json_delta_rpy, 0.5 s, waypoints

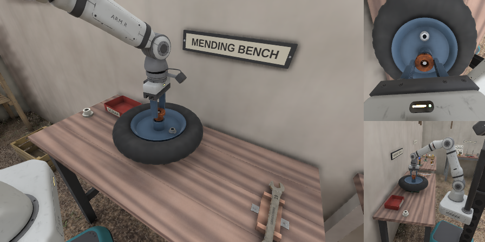R 557 59 172, 0 0 -100, -83 -56 0, 49. Base. Camera 302 -420 507, 50 65 -58, 81 -58 4

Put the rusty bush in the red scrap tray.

{"arm": {"position": {"x": -0.1, "y": 0.2, "z": 0.6}, "rotation": {"roll": 0.0, "pitch": -0.1, "yaw": -5.3}, "grip": 0.35}, "base": {"forward": -0.1, "left": 0.0, "turn_left": 0.0}}
